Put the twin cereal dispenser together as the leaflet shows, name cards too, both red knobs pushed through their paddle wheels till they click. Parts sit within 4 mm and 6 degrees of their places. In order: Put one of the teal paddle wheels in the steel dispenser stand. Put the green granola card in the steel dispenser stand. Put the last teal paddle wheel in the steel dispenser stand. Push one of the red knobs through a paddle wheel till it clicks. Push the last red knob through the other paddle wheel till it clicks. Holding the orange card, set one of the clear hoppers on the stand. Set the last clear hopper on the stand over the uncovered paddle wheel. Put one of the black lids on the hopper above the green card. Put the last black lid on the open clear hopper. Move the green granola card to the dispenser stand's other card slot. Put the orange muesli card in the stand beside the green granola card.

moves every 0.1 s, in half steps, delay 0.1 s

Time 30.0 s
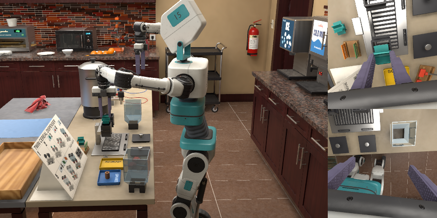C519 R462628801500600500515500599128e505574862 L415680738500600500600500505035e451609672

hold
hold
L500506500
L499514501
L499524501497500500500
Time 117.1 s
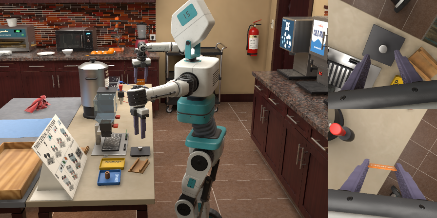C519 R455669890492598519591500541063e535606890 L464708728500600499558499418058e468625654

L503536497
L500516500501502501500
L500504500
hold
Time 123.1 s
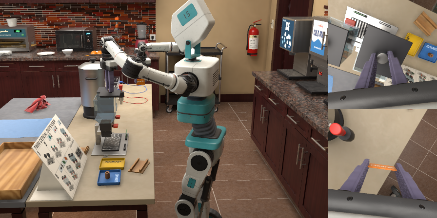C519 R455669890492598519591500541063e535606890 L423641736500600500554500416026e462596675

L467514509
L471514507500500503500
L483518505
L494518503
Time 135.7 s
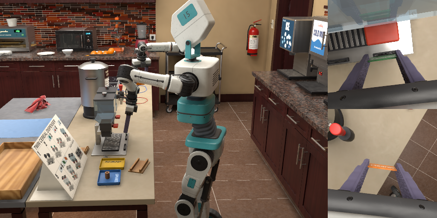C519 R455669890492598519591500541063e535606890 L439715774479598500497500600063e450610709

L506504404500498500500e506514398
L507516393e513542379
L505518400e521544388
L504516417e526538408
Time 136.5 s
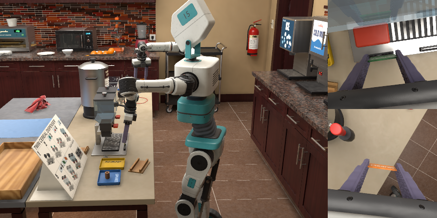C519 R455668890492598519591500541063e535606890 L440717740479598500496499600063e456618673

hold
L500500500
hold
L499506499496500498500
L497510500490500498500
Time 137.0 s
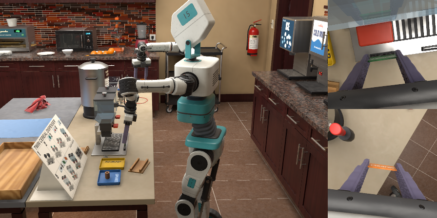C519 R455669890492598519591500541063e535606890 L440718739479598499496500600063e456618673

L500512500487500498500
L500512500487500498500
L500512500
L500512500
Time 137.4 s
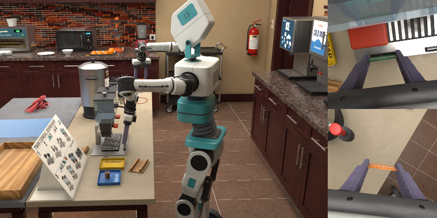C519 R455669890492598519591500541063e535606890 L440720739481598491496508600063e453618679

L500510503
L500508506503500500500
L500510503507500499500
L500510497511500500500
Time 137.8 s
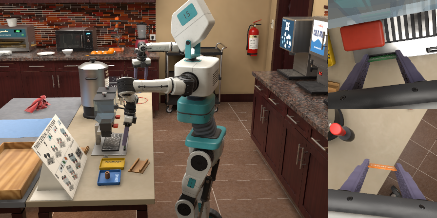C519 R455669890492598519591500541063e535606890 L440722740481598491496508600063e453620680

L500510497513500502500
L500508497510500502500
hold
hold
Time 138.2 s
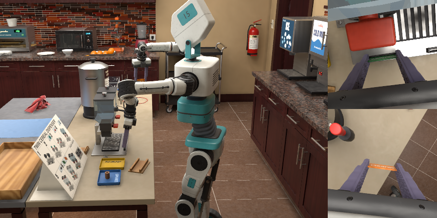C519 R455669890492598519591500541063e535606890 L440725739480598499496500600063e455622674

hold
L500502500501500499517
hold
L500502500500500500500
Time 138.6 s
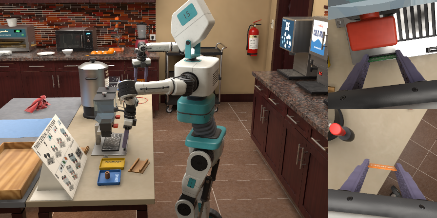C519 R455669890492598519591500541063e535606890 L440725739481598500496500600063e455622674

hold
L500500500
hold
hold
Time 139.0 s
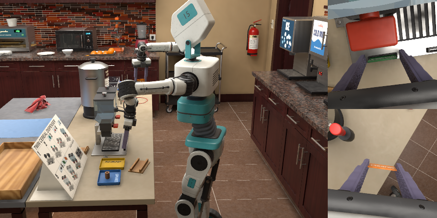C519 R455669890492598519591500541063e535606890 L440725739481598500496500600080e455622674

hold
hold
hold
hold
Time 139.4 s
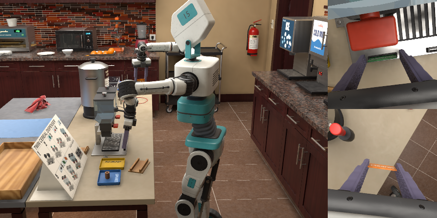C519 R455669890492598519591500541063e535606890 L440725739481598500496500600080e455622674

hold
hold
hold
R498506489500496500500 L500492500
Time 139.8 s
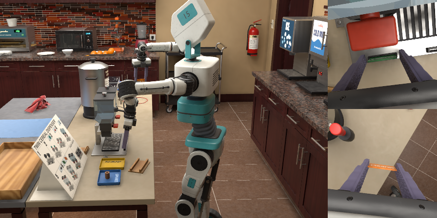C519 R455669890492598519591500541063e535606890 L440725739481598500496500600080e455622674

R497512473500492500500 L500482500
R492522447500484500500 L503466500
R487532425500478500500 L508452500
R485542405500472500500 L527444502500500494500
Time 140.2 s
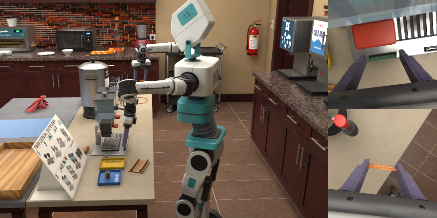C519 R454671884490598518588500547063e533606890 L440721739481598500496499600080e456620672

R484548392500468500500 L549444506499500490500
R484550386497466500500 L582454508500500486500
R484548386497464500500e453508473 L604462509501500483500
R483548385499464501500e450504467 L607470509499500482500
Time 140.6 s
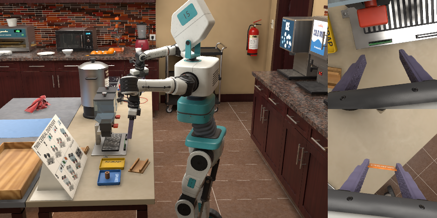C519 R450682861487598516575499566063e525609886 L451709740487599500496499600080e458615670

R483548385500466500500 L597476508501500483500
R484550386500466500500 L570484508502500487500
R484550386499466501500 L542490504500500492500e497490508
R484550386499466501500 L520496504
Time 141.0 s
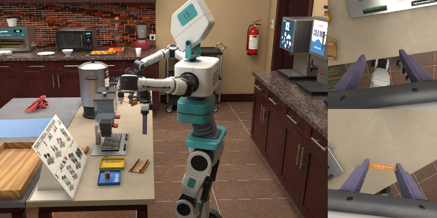C519 R447692836483598512555499584063e512611877 L472703742498600501496499600080e458613671

R483548385499466501500 L507500502500500497500
R484548383497464500500
R483548385500464500500
R484550386500466500500
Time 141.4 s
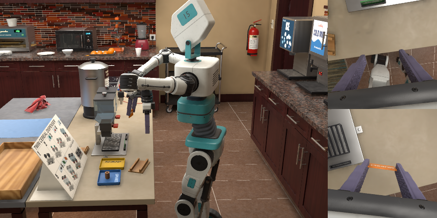C519 R443703810481598506530500595063e499617864 L474703742500600500496500600080e457612672

R485548388499466501500
R488542399499470501500
R487536416499474501500
R491526440499482501500
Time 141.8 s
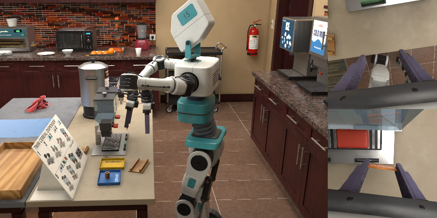C519 R440714786480598502506499600063e490625846 L474703742500600500496500600080e457612672

R496516466499490501500
R499506484
hold
R500500500500500500500
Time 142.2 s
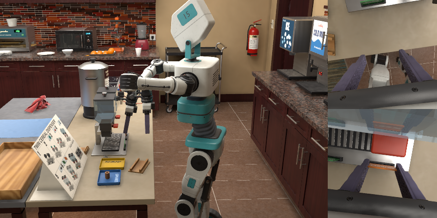C519 R438718777479598499496500600063e488629839 L474703742500600500496500600080e457612672

R499500501
hold
hold
R501504501494500500500
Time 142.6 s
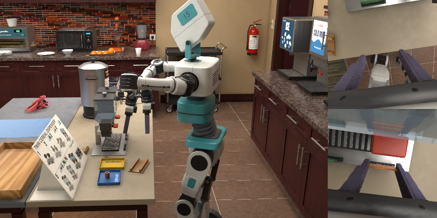C519 R438718777479598499496500600063e488629839 L474703742500600500496500600080e457612672

R501510501490500498500
R503512503487498498500
R501512501487498498500
R500512500492500500500
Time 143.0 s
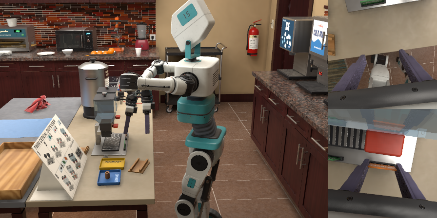C519 R439720777480598492495507600063e489631843 L474703742500600500496500600080e457613672

R500510500
R500510503
R501510504503500500500
R500510503508500500500
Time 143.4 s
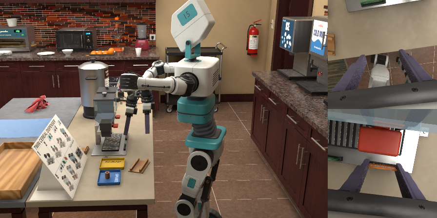C519 R439722777480598490496510599063e490633845 L474703742500600500496500600080e457612672

R500510500511500500500
R499510499511500500500
R499508499510500502500
R499504499506500500500
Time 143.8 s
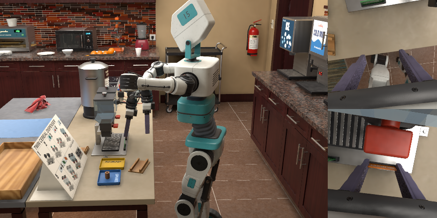C519 R439724777480598497495502600063e488633840 L474703742500600500496500600080e457612672

hold
hold
R500500500500500500517
hold
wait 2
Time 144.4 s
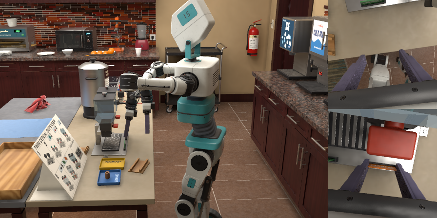C519 R439725777481598499496500600063e488633838 L474703742500600500496500600080e457612672

hold
hold
hold
hold
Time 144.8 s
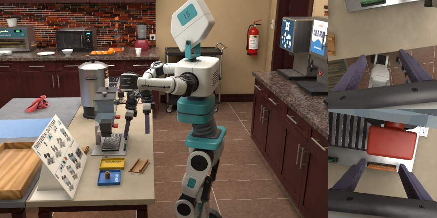C519 R438725777481598499496500600080e488633838 L474703742500600500496500600080e457612672

R501494499
R501486499
R500470500
R503456500
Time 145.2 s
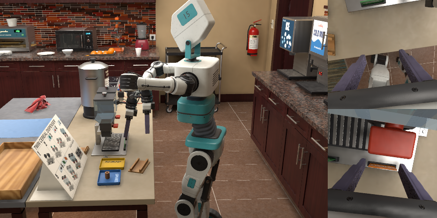C519 R439723777481598499496500600080e488632839 L474703742500600500496500600080e457612672

R514446500
R532442503e505456520
R555442503e509450527
R572446504 L500500500
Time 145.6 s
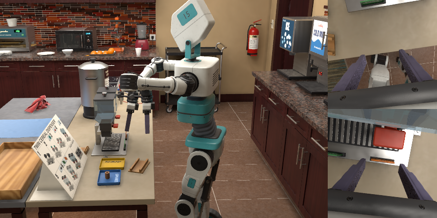C519 R442712777480598499495500600080e489624842 L474703742500600500496500600080e457612672

R578456504
R571464505
R552476503
R531486501
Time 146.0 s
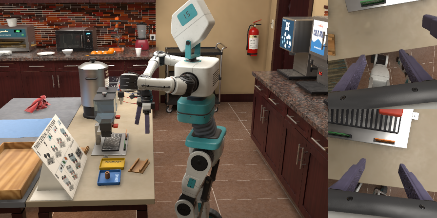C519 R458702778480598499495500600080e491616848 L474703742500600500496500600080e457613672

R514496500
hold
R500500500500500500500
hold
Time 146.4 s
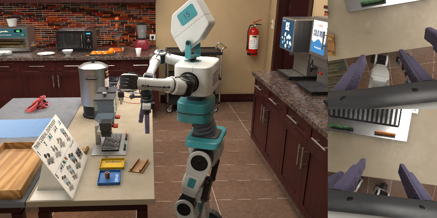C519 R462700778480598499496500600080e492614850 L474703742500600500496500600080e457613672

hold
R500500500
hold
hold
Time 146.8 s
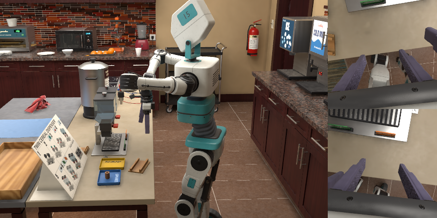C519 R462700778480598499496500600080e492614850 L474703742500600500496500600080e457613672

hold
hold
hold
hold
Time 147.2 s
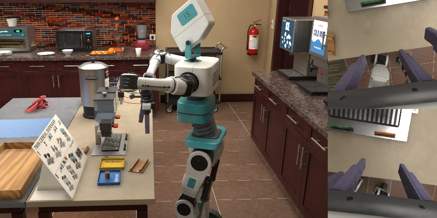C519 R462700778480598499496500600080e492614850 L474703742500600500496500600080e457613672

done
